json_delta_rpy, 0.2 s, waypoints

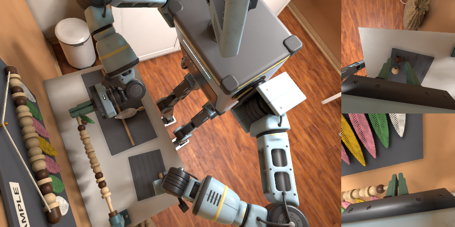R 578 -47 233, 99 -8 -11, -8 -100 0, 5. L 405 306 53, -2 1 -100, 96 -26 -2, 36. Base. Camera 549 265 919, -34 -22 -92, -84 51 19

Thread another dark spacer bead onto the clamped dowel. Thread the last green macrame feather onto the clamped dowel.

{"right": {"position": {"x": 0.5, "y": 6.5, "z": -0.7}, "grip": 0.00}, "left": {"position": {"x": 0.0, "y": -0.2, "z": 0.2}, "rotation": {"roll": -0.3, "pitch": -0.4, "yaw": 0.2}}, "base": {"forward": 0.1, "left": -0.2, "turn_left": 0.0}}
